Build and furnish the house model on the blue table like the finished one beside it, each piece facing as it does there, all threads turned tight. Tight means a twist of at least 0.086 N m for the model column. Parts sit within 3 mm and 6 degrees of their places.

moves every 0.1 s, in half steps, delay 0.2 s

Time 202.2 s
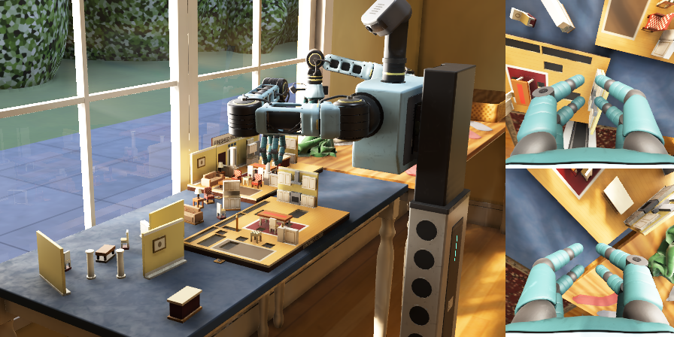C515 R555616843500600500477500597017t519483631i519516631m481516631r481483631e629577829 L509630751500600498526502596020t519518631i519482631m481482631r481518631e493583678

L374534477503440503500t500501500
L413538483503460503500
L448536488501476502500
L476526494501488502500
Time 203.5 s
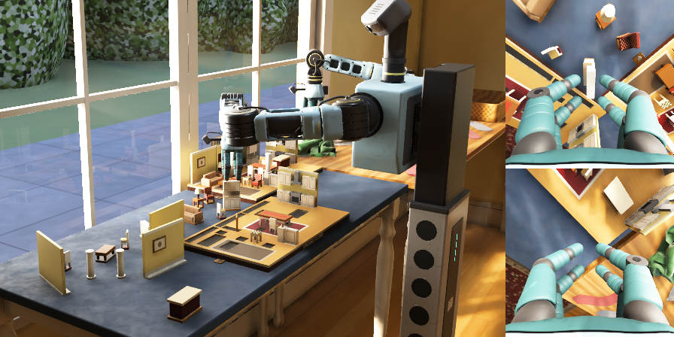C515 R555616843500600500477500597017t519483631i519516631m481516631r481483631e629577829 L484643747500600500486500599026t519521631i519479631m481480631r481521631e492588671

hold
L501502497
L501500497t500494500i500506500m500505500r500494500
Lt500490500i500510500r500490500
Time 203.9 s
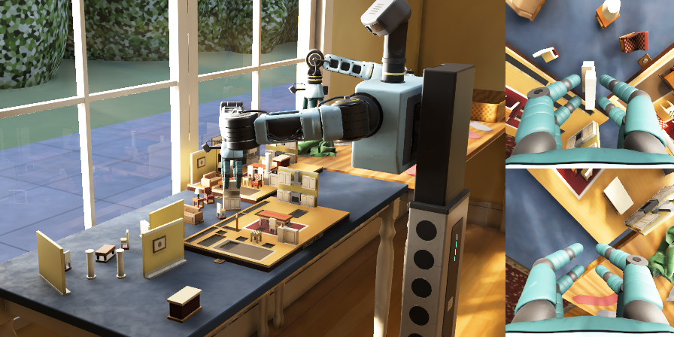C515 R555616843500600500477500597017t519483631i519516631m481516631r481483631e629577829 L484647747500600500486500599026t519521631i519479631m481480631r481521631e492590671

Lt500495500i500505500m500505500r500495500
Lt500495500i500505500m500505500r500495500
Lt500500499i500501500m500505500r500496500
Lt500498499i500504499m500503499r500497499
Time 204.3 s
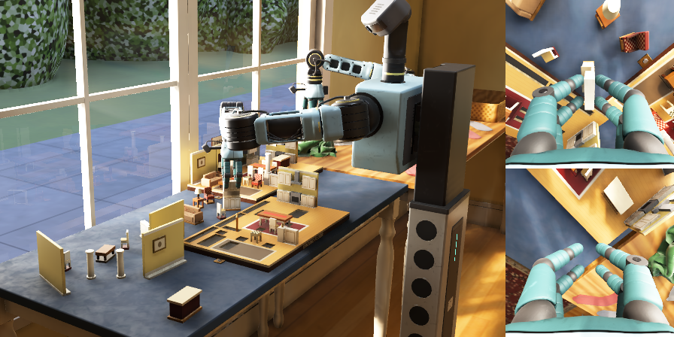C515 R555616843500600500477500597017t519483631i519516631m481516631r481483631e629577829 L483647747500600500486500599013t519514631i519485631m481484631r481514631e492590671

Lt500494497i500510496m500508496r500491496
Lt500490496i500516493m500514493r500485493
Lt500489496i500517493m500515493r500484493
Li500516493
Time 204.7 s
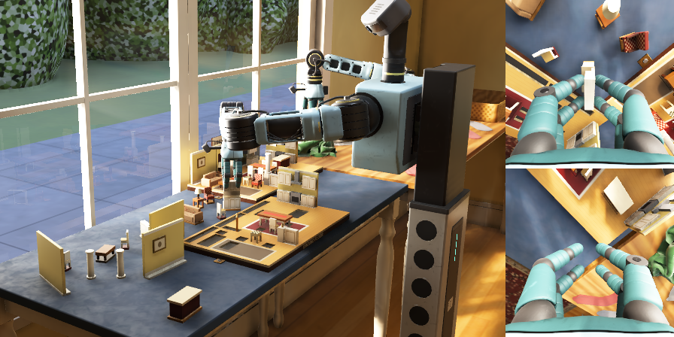C515 R555616843500600500477500597017t519483631i519516631m481516631r481483631e629577829 L483647747500600500486500599010t519513630i519487631m481486631r481512631e492590671

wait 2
L501492497
L504482494500498500500
L517464483500482500500
L536448462500460500500
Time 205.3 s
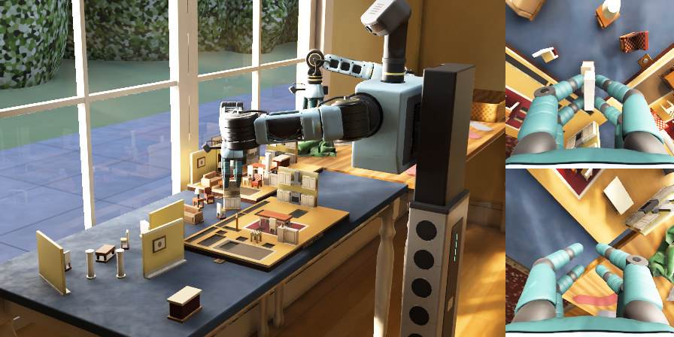C515 R555616843500600500477500597017t519483631i519516631m481516631r481483631e629577829 L484646747500600500486500599009t519512630i519487631m481487630r481512631e492589671

L564444434500428500500
L587448411497404499500
L595462404497396499500
L588480409497402497500
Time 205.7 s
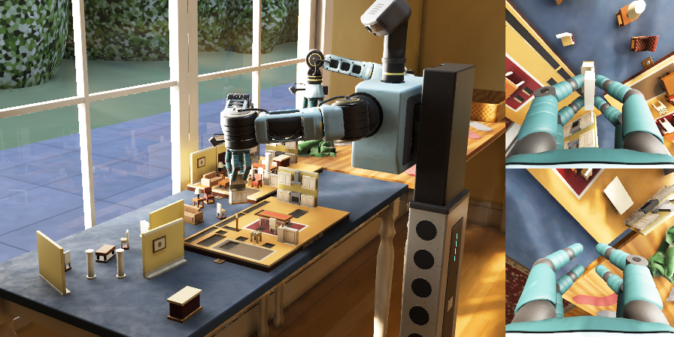C515 R555616843500600500477500597017t519483631i519516631m481516631r481483631e629577829 L492638739500600500454500589009t519512630i519487631m481487630r481512631e491587662

L568504432497424497500
L546524454497448497500
L525532475497472497500
L512528487
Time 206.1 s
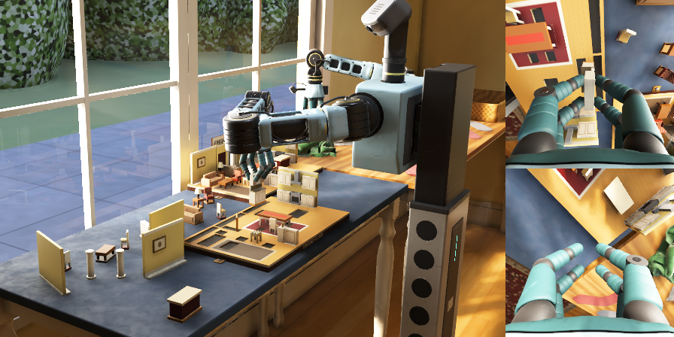C515 R555616842500600500477500597017t519483631i519516631m481516631r481483631e629577829 L504637727500600499419501558009t519512630i519487631m481487630r481512631e492588652

L506518493
L503510497
hold
hold
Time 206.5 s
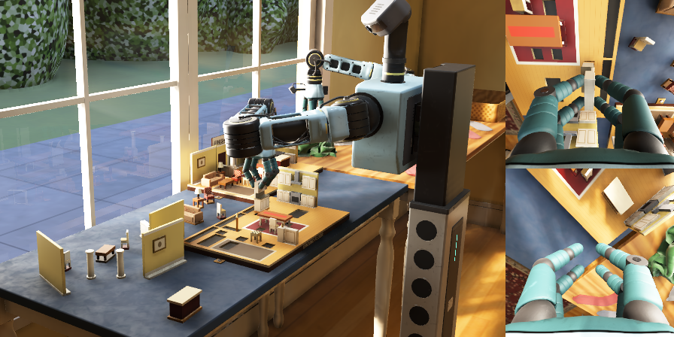C515 R555616843500600500477500597017t519483631i519516631m481516631r481483631e629577829 L506641725501600498416502554009t519512630i519487631m481487630r481512631e493589651

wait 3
L500502500
L500504500e499494503
L500506500
L499506498501500502500
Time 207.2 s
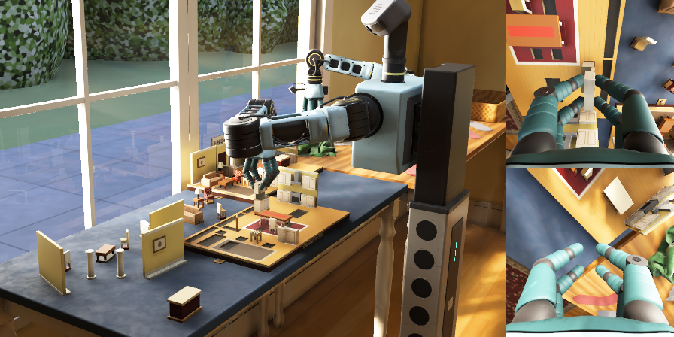C515 R555616843500600500477500597017t519483631i519516631m481516631r481483631e629577829 L506641725501600498416502554009t519512630i519487631m481487630r481512631e493589651

L501508497
L501508497
hold
hold
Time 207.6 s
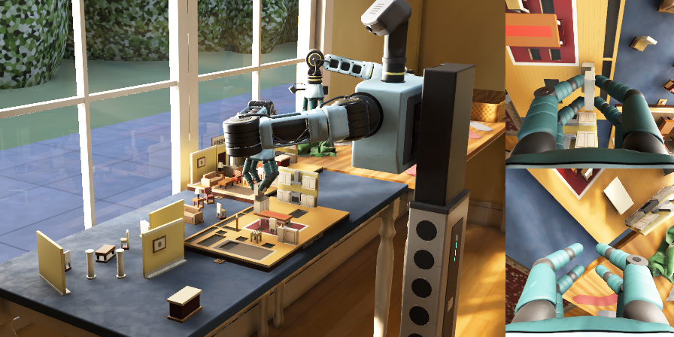C515 R555616843500600500477500597017t519483631i519516631m481516631r481483631e629576829 L505643725501600498416502554009t519512630i519487631m481487630r481512631e493589651

hold
hold
L501502497
L501504497t500493498i500512495m500511496r500489495
Lt500498500i500504499m500504499r500496499
